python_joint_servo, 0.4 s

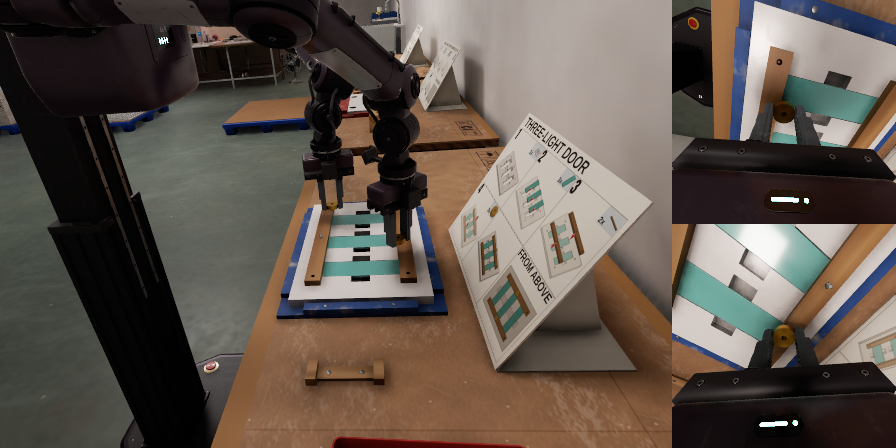R joints 85 8 -121 70 -59 5 -154, 510 -45 70, -1 0 -100, 78 63 0, 27. L joints 65 38 -96 106 -73 -25 73, 369 129 69, 0 0 -100, 99 14 0, 27. Torso joints 807. Base. Camera 465 -772 489, -9 88 -46, 99 5 -9
right.servo_j([1.481, 0.142, -2.105, 1.227, -1.022, 0.094, -2.687])
right.gripper.move(0.027)
left.servo_j([1.127, 0.672, -1.682, 1.848, -1.279, -0.439, 1.268])
left.gripper.move(0.027)
torso.move(0.807)
base.move(0.000, 0.000, 0.000)

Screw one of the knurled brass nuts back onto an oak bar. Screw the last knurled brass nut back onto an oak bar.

right.servo_j([1.458, -0.063, -2.149, 1.007, -1.013, 0.193, -2.850])
right.gripper.move(0.014)
left.servo_j([1.176, 0.503, -1.769, 1.830, -1.273, -0.427, 2.048])
left.gripper.move(0.014)
